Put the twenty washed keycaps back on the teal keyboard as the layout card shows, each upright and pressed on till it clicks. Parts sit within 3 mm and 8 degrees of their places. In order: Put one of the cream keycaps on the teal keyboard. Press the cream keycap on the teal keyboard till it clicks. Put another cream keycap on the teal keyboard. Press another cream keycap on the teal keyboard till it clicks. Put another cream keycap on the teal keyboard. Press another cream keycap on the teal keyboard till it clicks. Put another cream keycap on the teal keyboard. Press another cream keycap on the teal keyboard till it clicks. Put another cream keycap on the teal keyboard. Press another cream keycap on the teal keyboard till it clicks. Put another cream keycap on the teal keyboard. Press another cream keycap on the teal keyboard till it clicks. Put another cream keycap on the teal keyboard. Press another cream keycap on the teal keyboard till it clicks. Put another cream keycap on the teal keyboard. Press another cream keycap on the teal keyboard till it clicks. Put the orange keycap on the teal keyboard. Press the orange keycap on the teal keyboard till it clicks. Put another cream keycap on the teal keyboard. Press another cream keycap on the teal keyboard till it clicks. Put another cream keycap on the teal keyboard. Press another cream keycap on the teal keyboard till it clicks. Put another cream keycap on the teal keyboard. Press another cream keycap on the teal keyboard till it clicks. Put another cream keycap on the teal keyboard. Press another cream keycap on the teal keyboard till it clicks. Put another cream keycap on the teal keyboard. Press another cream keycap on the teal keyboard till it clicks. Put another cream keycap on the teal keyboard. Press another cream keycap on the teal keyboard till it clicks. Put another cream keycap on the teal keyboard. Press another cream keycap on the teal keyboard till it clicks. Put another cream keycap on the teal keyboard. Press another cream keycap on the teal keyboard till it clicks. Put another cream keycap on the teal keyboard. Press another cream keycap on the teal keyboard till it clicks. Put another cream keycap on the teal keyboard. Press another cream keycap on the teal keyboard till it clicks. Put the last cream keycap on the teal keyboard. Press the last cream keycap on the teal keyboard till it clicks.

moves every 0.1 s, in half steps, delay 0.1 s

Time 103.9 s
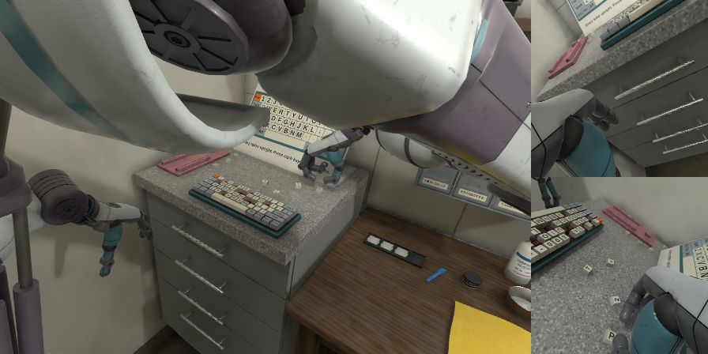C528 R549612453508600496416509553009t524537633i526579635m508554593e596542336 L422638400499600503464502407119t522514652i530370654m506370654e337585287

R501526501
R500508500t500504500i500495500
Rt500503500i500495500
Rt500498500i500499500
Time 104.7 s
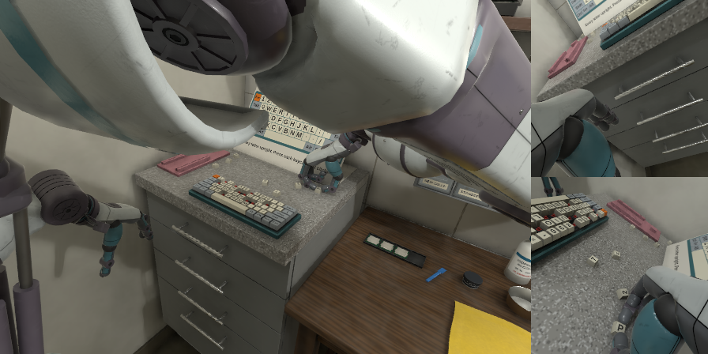C528 R549616453508600496416509553004t524539633i527573635m508554591e595544336 L422638400499600503464503407119t522514652i530370654m506370654e337585287

Ri500499500
R500498500
R500480500
R499458499500504500500
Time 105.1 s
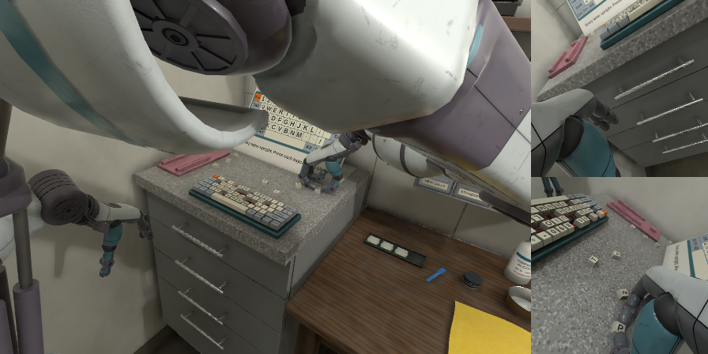C528 R549614453508600496416509553003t524540633i527573635m508554590e595543336 L422638400499600503464502407119t522514652i530370654m506370654e337585287

R484442485500522500500e523470475
R466444469500544500500e527474455
R453464457500558500500e511512440
R449490452500564500500e493552437
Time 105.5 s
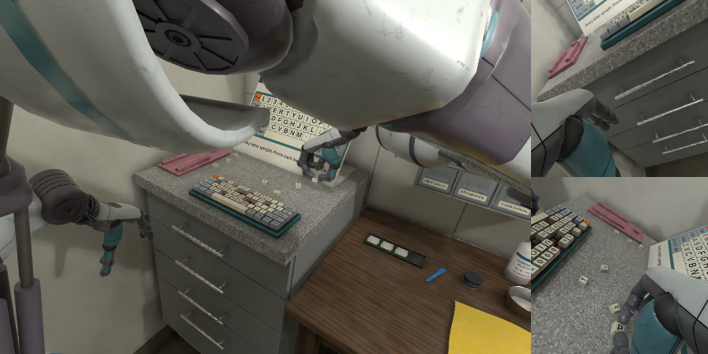C528 R542603447507600494434509575003t524540633i527573635m508554590e599541327 L422638400499600503464503407119t522514652i530370654m506370654e337585287

R449500452500566500500e489552444
R448502453500568500500
R448498453500568500500
R444502449500570500500
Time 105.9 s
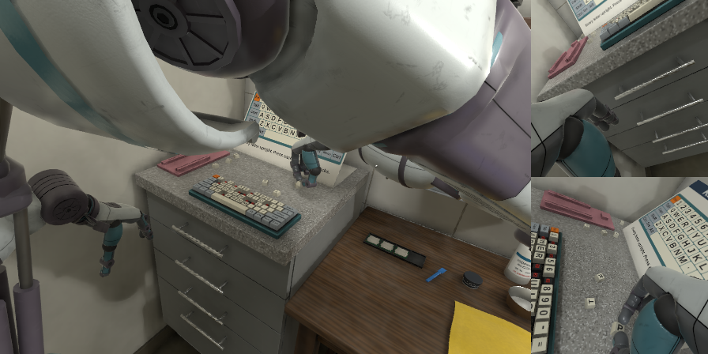C528 R531603436502600492479508597003t524540633i527573635m508554590e597550317 L422638400499600503464503407119t522514652i530370654m506370654e337585287

R438502444499576499500
R436500442500582497500
R438500444500580497500e440574521
R442502448500572497500e442562534
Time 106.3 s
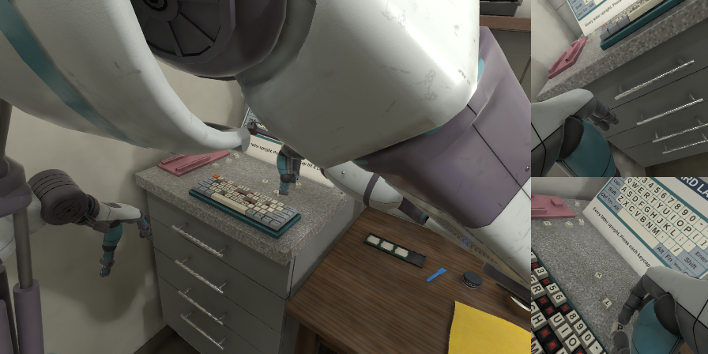C528 R517603424495600493537508592003t524540633i527573635m508554590e587564317 L422638400499600503464503407119t522514652i530370654m506370654e337585287

R457506461497554497500e449550532
R472514474497534497500e457538523
R485512487497518497500
hold
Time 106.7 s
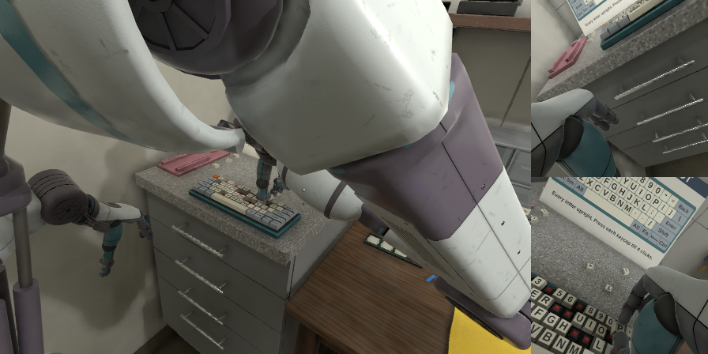C528 R510605418494600495563508577003t524540633i527573635m508554590e579573321 L422638400499600503464503407119t522514652i530370654m506370654e337585287

hold
hold
R499504499499506499500
R500508497499512499500
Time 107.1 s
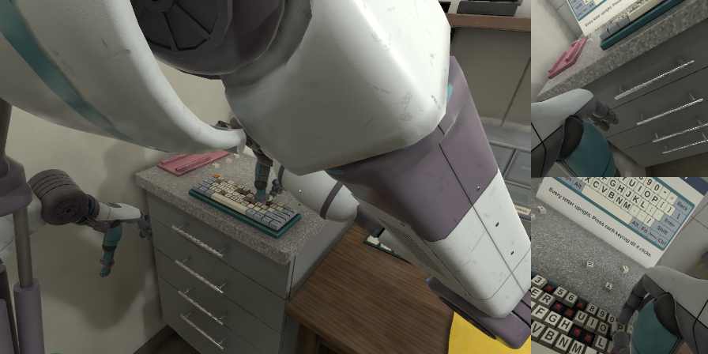C528 R510605418494600495565508576003t524540633i527573635m508554590e578573321 L422638400499600503464503407119t522514652i530370654m506370654e337585287

R500514497
R500514500t500499500i500501500
R500510500
R500506500t500498500i500502500
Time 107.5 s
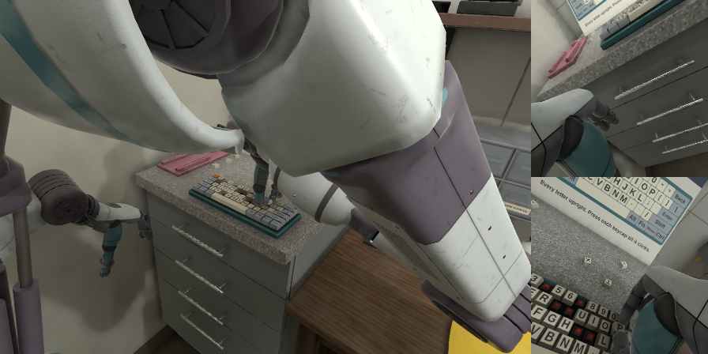C528 R510608417494600494567508574004t524540633i527574635m508554590e577575321 L422638400499600503464503407119t522514652i530370654m506370654e337585287

R500504500t500498500i500502500
Rt500497500i499506500m500500501
Rt500499500i499506500
Ri499506501
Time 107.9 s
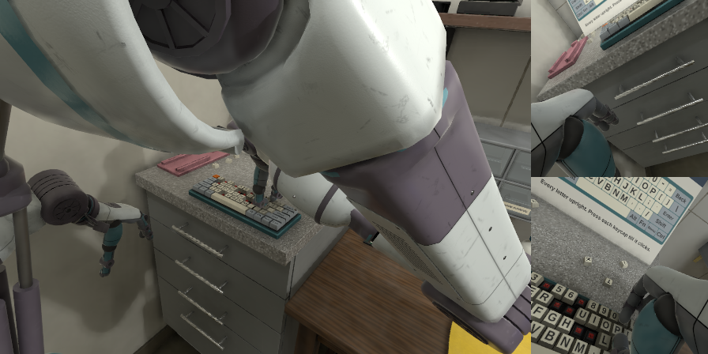C528 R510608417495600495567508574008t524537633i526577635m508554591e577575321 L422638400499600503464503407119t522514652i530370654m506370654e337585287

Ri499504501
hold
R499500499i499503501
R494496492496500502500
R487492485494500503500
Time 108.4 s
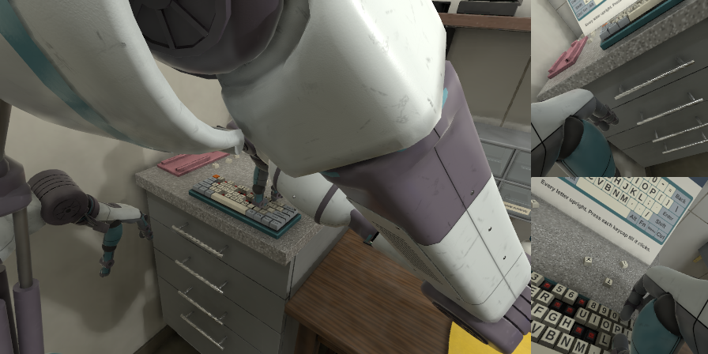C528 R510607416494600493567509574010t524537633i526581635m508554591e577575321 L422638400499600503464503407119t522514652i530370654m506370654e337585287

R484492482496500504500i500499500
R485496484496500504500i500498500m500500501
R491506489i500497500
R497512497
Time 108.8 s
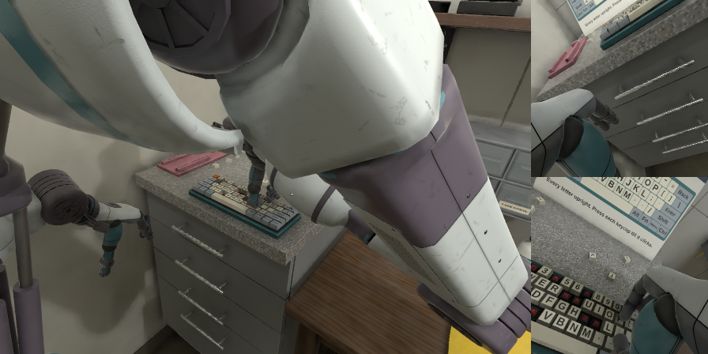C528 R507607413492599491567512573009t524537633i526580636m508554592e575576320 L422638400499600503464503407119t522514652i530370654m506370654e337585287

R500516500m500500501
R500518500497500500500
R499516499i500500501
hold
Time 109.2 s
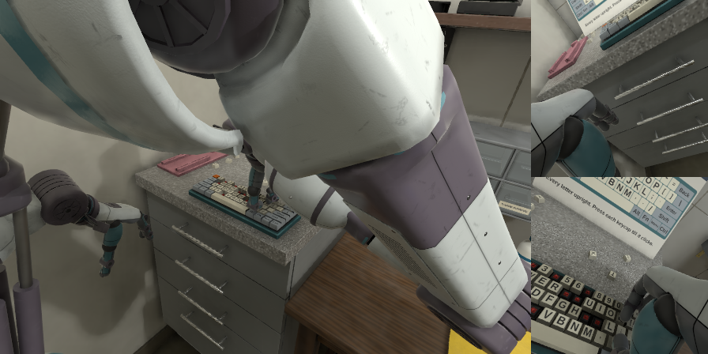C528 R507608414492599491567512573008t524538633i526578633m508554592e575576320 L422638400499600503464502407119t522514652i530370654m506370654e337585287

hold
R497496497i499502503e505496507
R497478500e505492515
R501470525500492500500e504488528
R501468555503482497500e506482541
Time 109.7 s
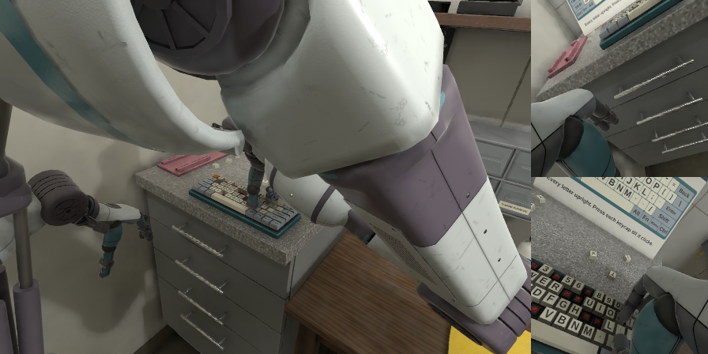C528 R507605414492599491566512574009t524538633i526580636m508554593e576575323 L422638400499600503464503407119t522514652i530370654m506370654e337585287

R503484583504474496500i500499499e504478549
R504494603507468495500e504474552
R504502612508466497500e504474547
R505502610511464497500e502476542
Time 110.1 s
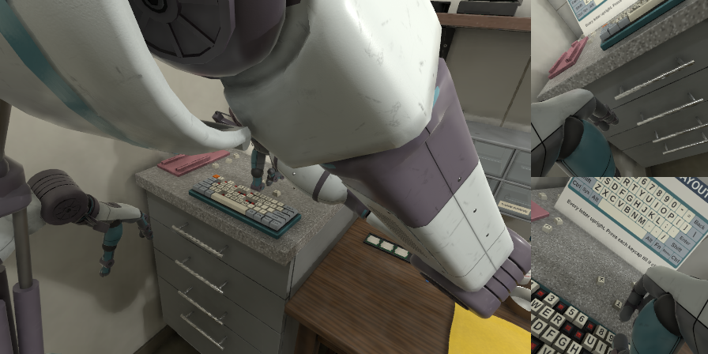C528 R508602433497600493550508586009t524537633i526579636m508554593e576570335 L422638400499600503464503407119t522514652i530370654m506370654e337585287

R505504599511468497500e502480537
R503512583510472498500e500488527
R503514562508480500500e499492516
R503516541507488501500
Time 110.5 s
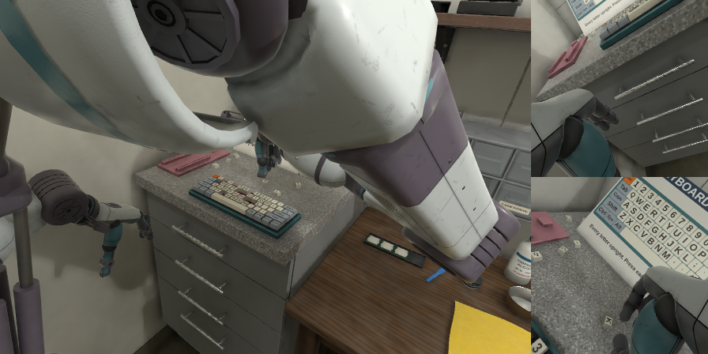C528 R509603454502600498529501596009t524537633i526579636m508554593e576566343 L422638400499600503464503407119t522514652i530370654m506370654e337585287

R501512520
hold
R499500499501498501500
hold
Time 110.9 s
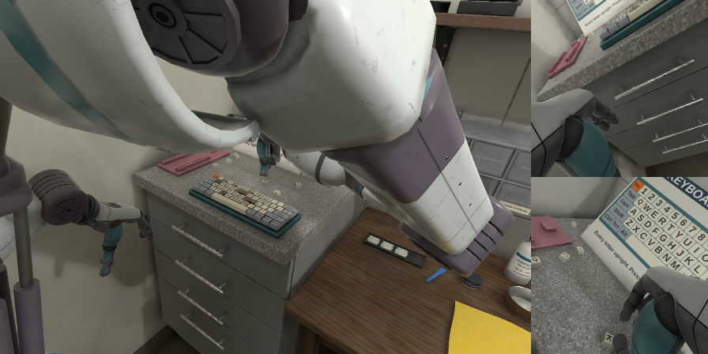C528 R509605458501600500526500597009t524537633i526579636m508554593e576566343 L422638400499600503464503407119t522514652i530370654m506370654e337585287

hold
R501536499
R501566499501502501500t500501500i500498500
R500558497t500504500i501495500
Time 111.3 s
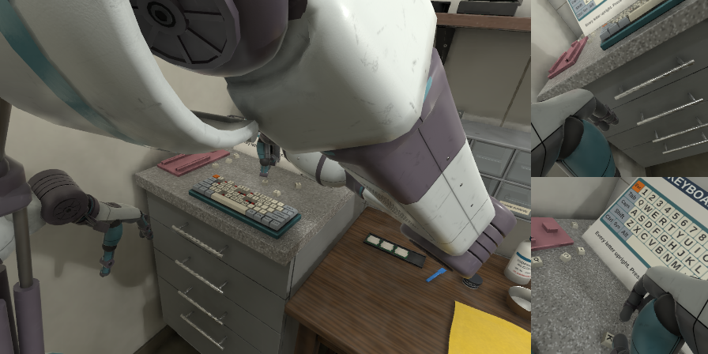C528 R509610458501600500525500597009t524537633i526579635m508554593e574569341 L422638400499600503464503407119t522514652i530370654m506370654e337585287

R500526500i501495500
Rt500504500i501495500
R500506500t500503500i500495500
Rt500498500i500499500
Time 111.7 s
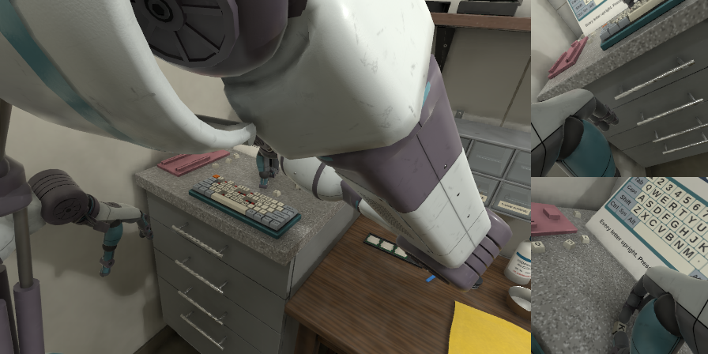C528 R509615458500600501526499597002t524541633i527574636m508554593e574570340 L422638400499600503464503407119t522514652i530370654m506370654e337585287

Ri500500499m500500499
Rm500500498
hold
Rt500502500i500499500
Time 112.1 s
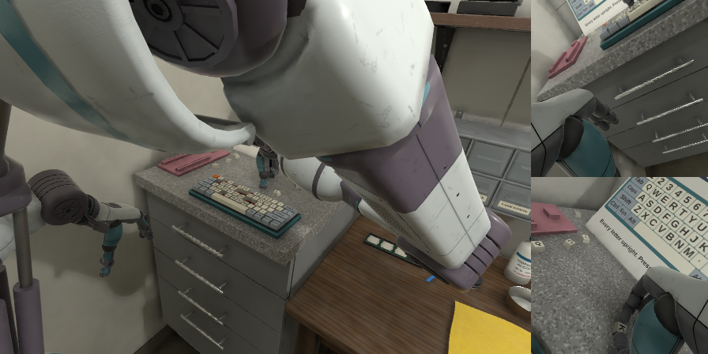C528 R509616458500600501526499597004t524539633i527573635m508554591e574570340 L422638400499600503464503407119t522514652i530370654m506370654e337585287

hold
R500496500m500500499
R500480500
R498460496500496500500e513482509
R495446479500480500500e532468497
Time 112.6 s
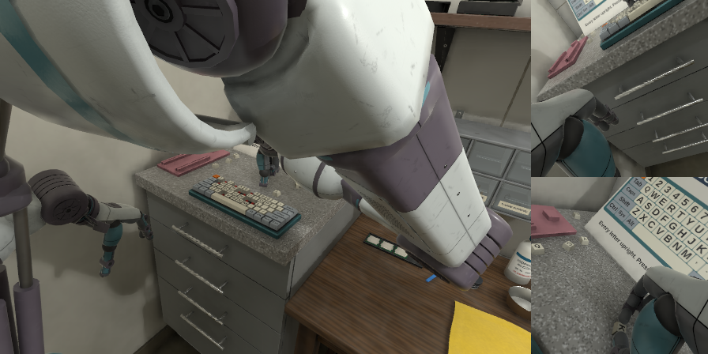C528 R509611457501600501525499597003t524540633i527573635m508554590e575568340 L422638400499600503464503407119t522514652i530370654m506370654e337585287

R489448455500462500500e548458476
R485466430500440500500
R480488412499424501500
R478498405497418503500
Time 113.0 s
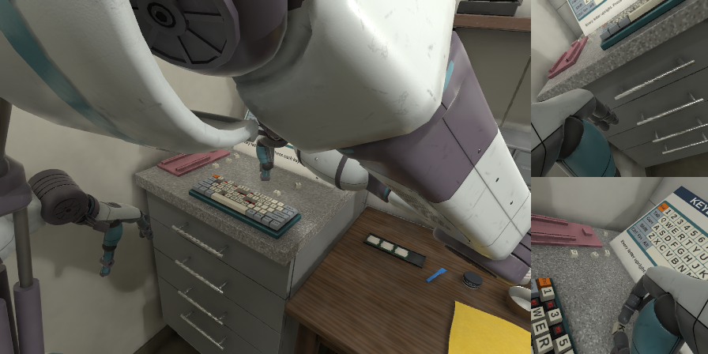C528 R505604444502600501483499599003t524540633i527573635m508554590e587558332 L422638400499600503464503407119t522514652i530370654m506370654e337585287

R478498408497416503500
R479500416497424503500
R481502429497436503500
R486506447497452503500e521466489
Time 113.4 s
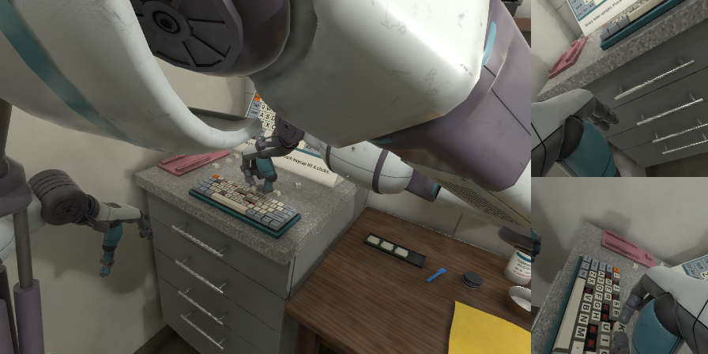C528 R501604425502600502433500575003t524540633i527573635m508554590e597547323 L422638400499600503464503407119t522514652i530370654m506370654e337585287

R491510465497468503500e513478495
R496508483497484503500
hold
R500500500
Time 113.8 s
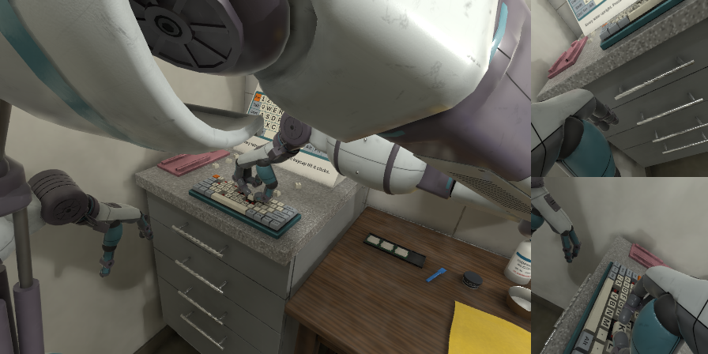C528 R500605421501600501423500564003t524540633i527573635m508554590e598545322 L422638400499600503464503407119t522514652i530370654m506370654e337585287

hold
R500502500
R500510500
R501516501t500499500i500501500
R503514500
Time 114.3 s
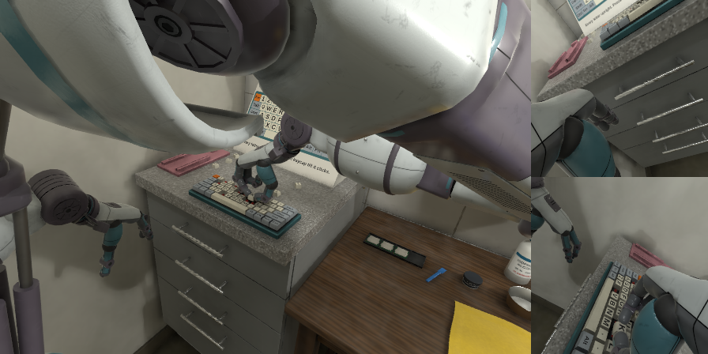C528 R500607421500600501423500564003t524540633i527573635m508554590e598545322 L422638400499600503464503407119t522514652i530370654m506370654e337585287

R501508499t500498500i500502500
R500504500
R500502500t500497500i499504500m500500501
R500502500i499504500
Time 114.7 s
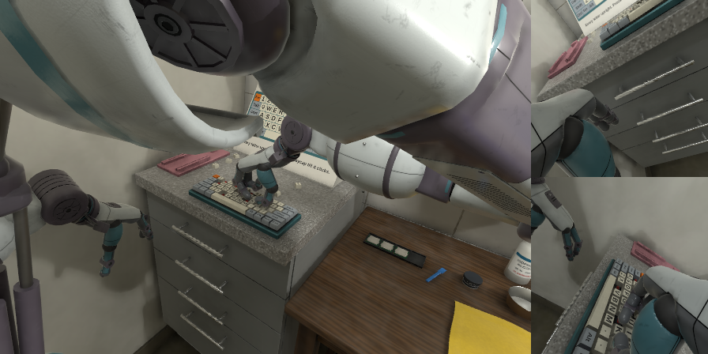C528 R500608421500600501423500564006t524539633i527575635m508554590e598546322 L422638400499600503464503407119t522514652i530370654m506370654e337585287

Rt500497500
hold
hold
R508492494494500495500
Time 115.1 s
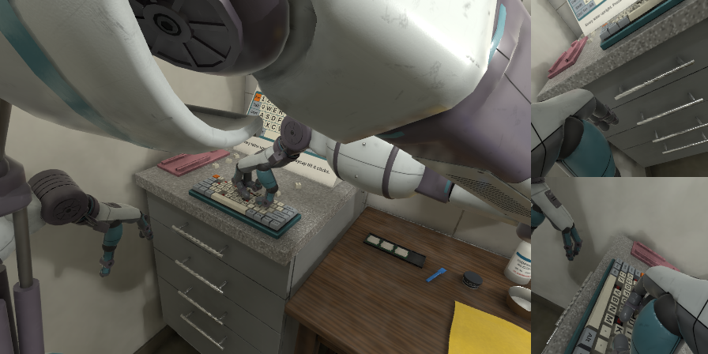C528 R500608421501600501423500564009t524537633i526579635m508554591e598546322 L422638400499600503464503407119t522514652i530370654m506370654e337585287

R518486489489500488500t500498501
R519488488489500485500t500500501m500500501
R516498488489500488500t500502500
R511506491494500492500m500500502
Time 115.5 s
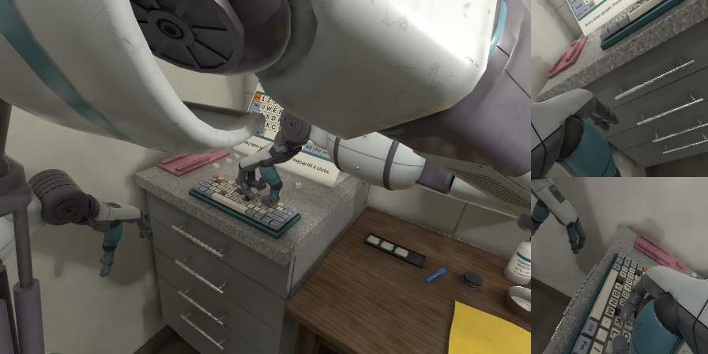C528 R504607418510599493424512564010t524536634i526579635m508554591e599543325 L422638400499600503464503407119t522514652i530370654m506370654e337585287

R506512497
R500514500499500499500
R500518500
hold
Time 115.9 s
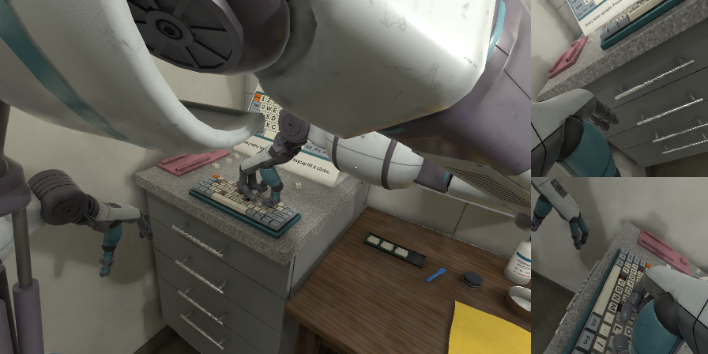C528 R504608418511599493424513564008t524537633i527578633m508554593e598544325 L422638400499600503464503407119t522514652i530370654m506370654e337585287

hold
Ri499503503
hold
R506510497i499503504
R504496498i499504504
R501480501499496499500i499504504
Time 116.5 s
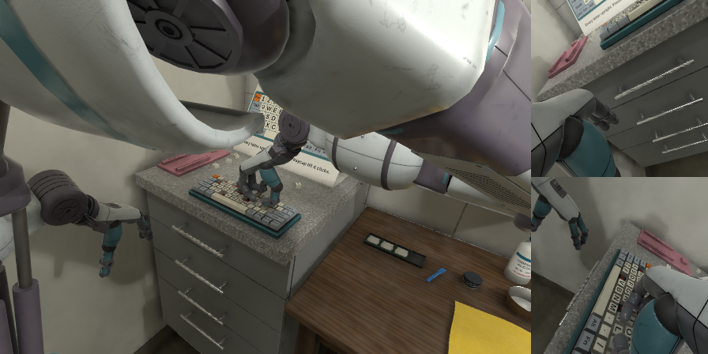C528 R504608417510599493424513564008t524538633i526578634m508554593e598543325 L422638400499600503464502407119t522514652i530370654m506370654e337585287

R487470523500482500500
R470468551501466501500i500499499
R450482579500450503500
R438494598500438506500
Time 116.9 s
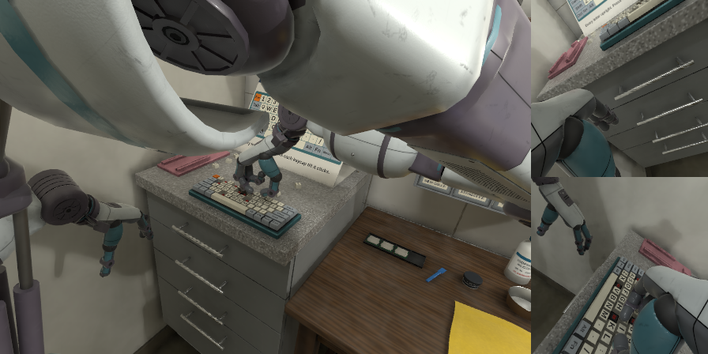C528 R500602425511599495413512549009t524538633i526581637m508554593e594543339 L422638400499600503464503407119t522514652i530370654m506370654e337585287

R434500605502432507500i500499499
R436500607502430507500
R436500604500430506500
R436500604500430506500
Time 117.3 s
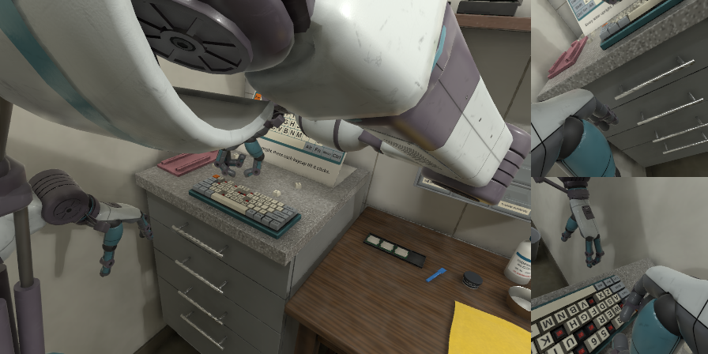C528 R486602448507600500400507499009t524538633i526580636m508554593e575545368 L422638400499600503464502407119t522514652i530370654m506370654e337585287

R436502604500432506500e376478631
R436502601499434504500e369450630
R442506593500440503500e363446616
R452508583500448503500e356458594
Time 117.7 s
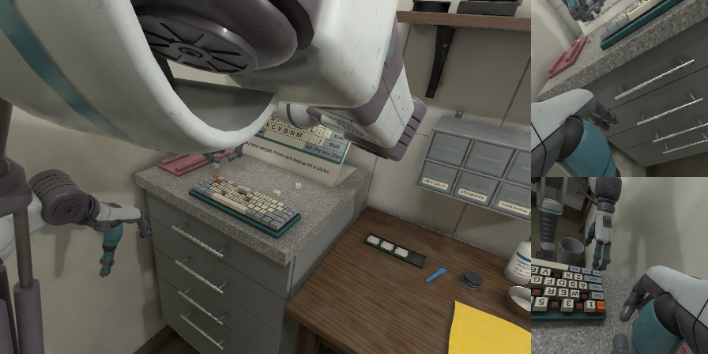C528 R472602470502600502414502450009t524538633i526580636m508554593e546537396 L422638400499600503464503407119t522514652i530370654m506370654e337585287

R465516560499460501500e377474564
R475516539501474499500
R490512520503486497500
hold
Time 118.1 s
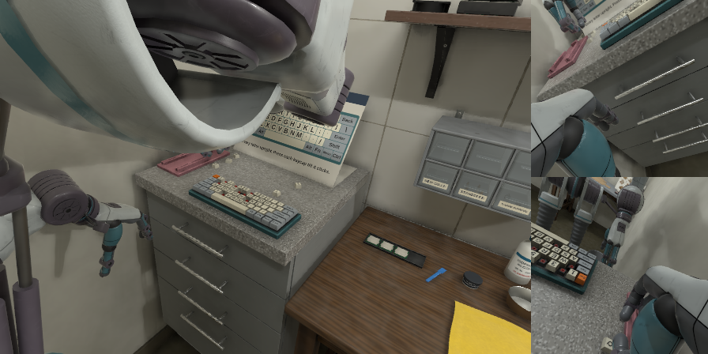C528 R464605482499600500430500429009t524538633i526580636m508554593e525533406 L422638400499600503464502407119t522514652i530370654m506370654e337585287

hold
hold
R501536499501502499500
R500566500t500501500i500498500
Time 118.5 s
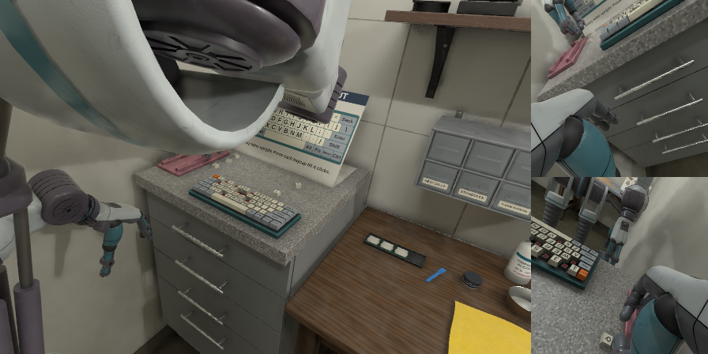C528 R465605482500600501431501428009t524538633i526580636m508554593e524534405 L422638400499600503464503407119t522514652i530370654m506370654e337585287

R499558499499502499500t501504500i501495500
R500524503i501495500
Rt500504500i501495500
Rt500503500i501495500
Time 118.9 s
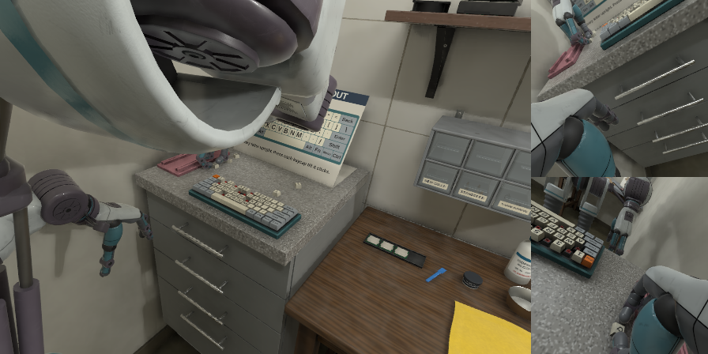C528 R465615483501600501430501429003t525541633i527575636m508554593e521537405 L422638400499600503464503407119t522514652i530370654m506370654e337585287

Rt500498500i500499500
R500502500m500500499
Rm500500498
Rt500502499i500498499
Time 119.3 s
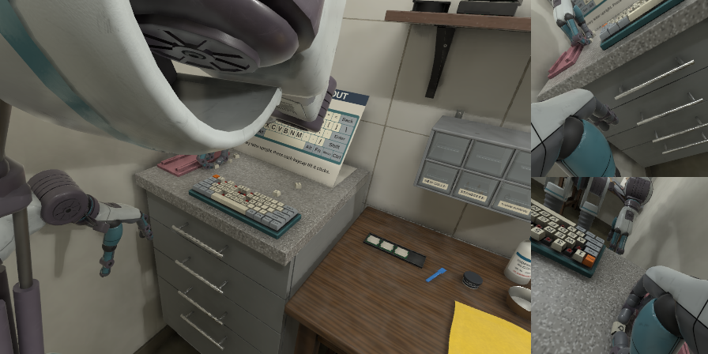C528 R465615482501600501430501429004t524540633i527574636m508554592e521538405 L422638400499600503464503407119t522514652i530370654m506370654e337585287

hold
Rt500502500m500500499
R500496500
R500478500
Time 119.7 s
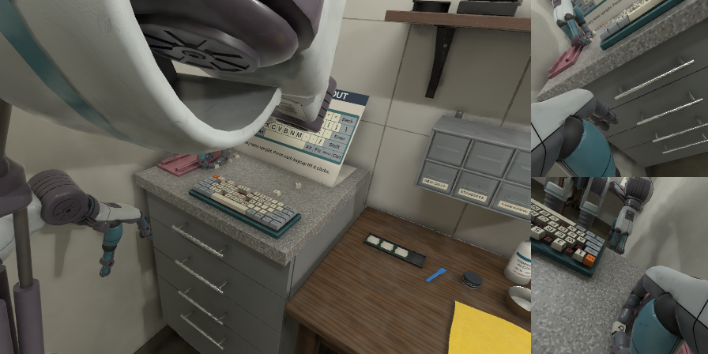C528 R465615482501600501430501429003t524540633i527573635m508554591e521537405 L422638400499600503464503407119t522514652i530370654m506370654e337585287

R501460499500504500500
R506448484500520500500e569488484
R511450464500540500500e610500462
R518468444499562501500e637522432
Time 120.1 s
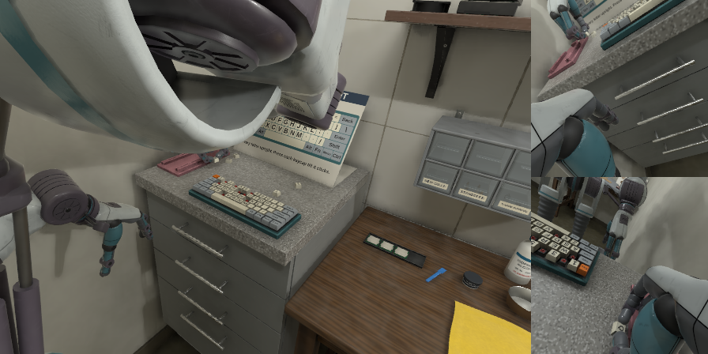C528 R465607480502600501423502437003t524540633i527573635m508554590e535536401 L422638400499600503464503407119t522514652i530370654m506370654e337585287

R522488431500576503500e646536408
R523498424500584503500e641536395
R520498424499584504500e628524392
R518500427500580506500
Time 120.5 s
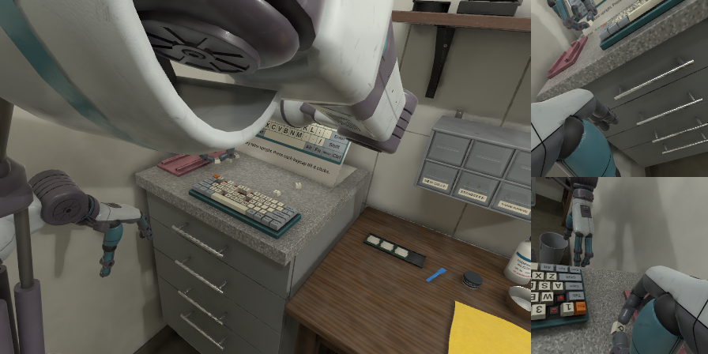C528 R470604465503600501401503489003t524540633i527573635m508554590e564541381 L422638400499600503464503407119t522514652i530370654m506370654e337585287

R515502430500576503500e587520401
R514500434500572503500e563540401
R514500440502566504500e546544407
R512504454503552503500
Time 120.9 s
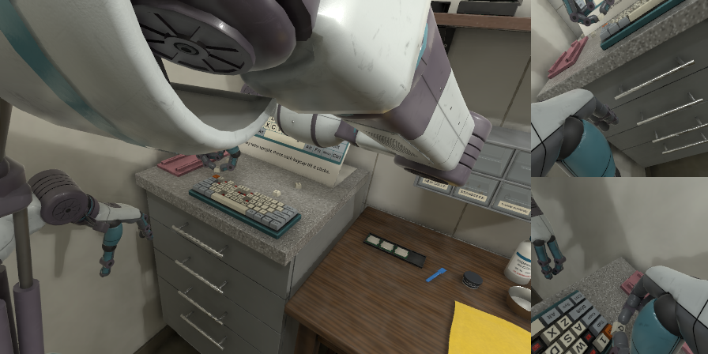C528 R473604451501600500410501544003t524540633i527573635m508554590e579548361 L422638400499600503464503407119t522514652i530370654m506370654e337585287

R508508470501536501500
R503510484500520500500
hold
hold
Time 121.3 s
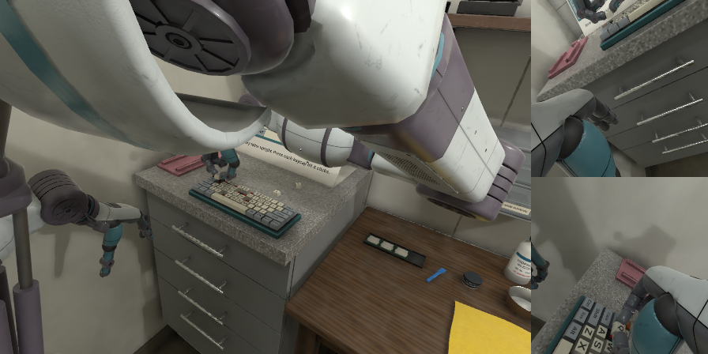C528 R475605445500600501423500564003t524540633i527573635m508554590e581551354 L422638400499600503464503407119t522514652i530370654m506370654e337585287

hold
R501510499500502500500
R501518499500504500500i500499500
R501518499t500499500i500501500
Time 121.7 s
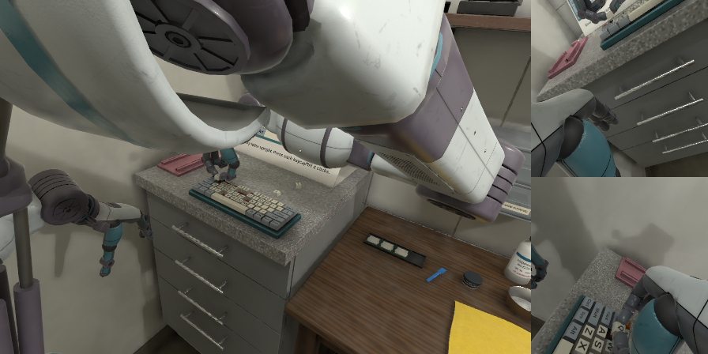C528 R475606445501600501424500565003t524540633i527573635m508554590e581552353 L422638400499600503464503407119t522514652i530370654m506370654e337585287

R500510500
R500504500i500501500
Rt500499500i500502500
Rt500497500i499503501
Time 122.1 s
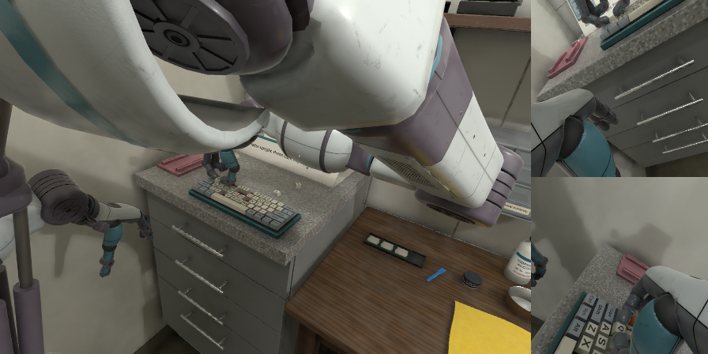C528 R475608445500600501424500565004t524539634i527573635m508554590e581552353 L422638400499600503464503407119t522514652i530370654m506370654e337585287

Rt500496500i499505500
R500502500t500495500i499505501
Ri499505501
R501500499499500499500i499504501
